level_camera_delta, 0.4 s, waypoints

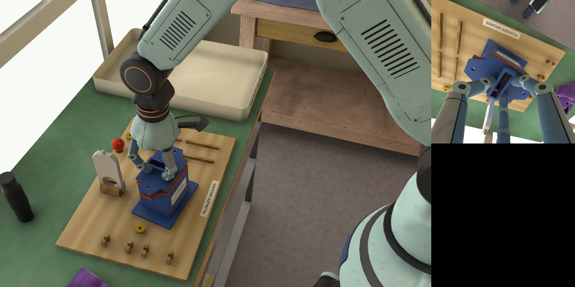R -110 680 587, -1 100 -1, -43 -1 -90, 31, tips 0 -23 147, 20 12 147, -20 12 147. Base. Camera 814, 1 72 69, 100 -1 0

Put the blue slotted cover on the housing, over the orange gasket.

R500507500500500500485t500511496i495493498m505494498
